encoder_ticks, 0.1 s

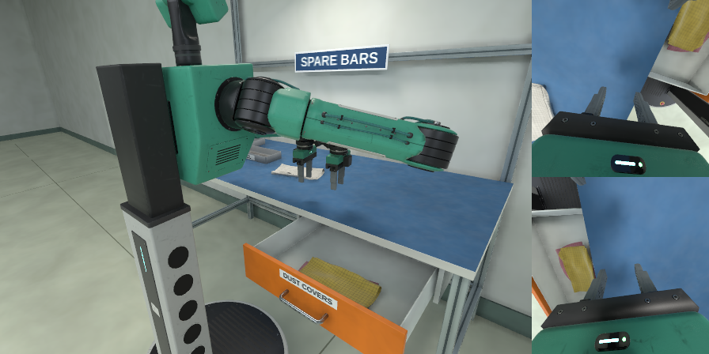R joints 64 56 -80 122 71 -87 -31, 465 -246 908, 1 1 -100, 99 11 1, 52. L joints 64 5 -82 98 64 -99 6, 457 -105 906, 1 0 -100, -99 -12 -1, 52. Torso joints 681. Base. Camera -434 -750 1332, 67 65 -36, 68 -73 -5
2774,2689,1142,3438,2858,1056,1693,52,2774,2101,1119,3166,2775,921,2120,52,681,0,0,2048

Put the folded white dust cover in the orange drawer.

2782,2620,1138,3392,2845,1042,1702,52,2773,2148,1127,3175,2777,931,2093,52,681,0,0,2048
